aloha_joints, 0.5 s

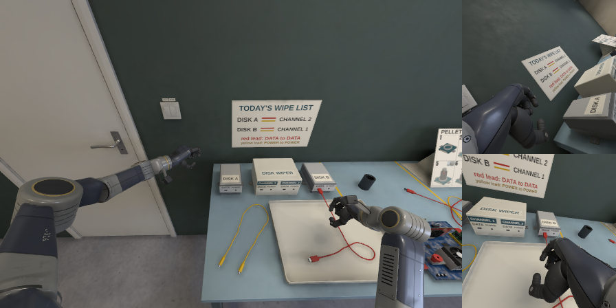R joints 64 21 -34 102 34 -81 9, 484 -360 120, 15 36 -92, 92 -38 0, 16, tips 17 25 106, 17 68 108, 6 44 74, -10 41 66, -22 40 59. L joints 29 80 -124 36 41 45 58, 738 156 175, 48 -52 -71, -48 51 -71, 15, tips 17 -25 106, 17 -68 107, 6 -43 75, -10 -40 66, -21 -39 60. Torso joints 658. Base. Head 0 37. Camera 121 0 683, 79 0 -61, 0 -100 0
[0.511, 1.401, -2.167, 0.635, 0.717, 0.782, 1.016, 0.16, 0.017, -0.025, 0.106, 0.017, -0.068, 0.107, 0.006, -0.043, 0.075, -0.010, -0.040, 0.066, -0.021, -0.039, 0.060, 1.123, 0.371, -0.588, 1.780, 0.595, -1.420, 0.149, 0.16, 0.017, 0.025, 0.106, 0.017, 0.068, 0.108, 0.006, 0.044, 0.074, -0.010, 0.041, 0.066, -0.022, 0.040, 0.059, 0.658, 0.000, 0.000, 0.000, 0.002, 0.651]

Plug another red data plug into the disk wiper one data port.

[0.511, 1.400, -2.166, 0.635, 0.717, 0.782, 1.015, 0.16, 0.017, -0.025, 0.106, 0.017, -0.069, 0.107, 0.006, -0.043, 0.075, -0.010, -0.040, 0.067, -0.021, -0.039, 0.060, 1.273, 0.314, -0.610, 1.739, 0.847, -1.574, -0.295, 0.16, 0.016, 0.025, 0.106, 0.017, 0.069, 0.107, 0.006, 0.044, 0.074, -0.010, 0.041, 0.066, -0.022, 0.040, 0.059, 0.657, 0.000, 0.000, 0.000, 0.002, 0.651]
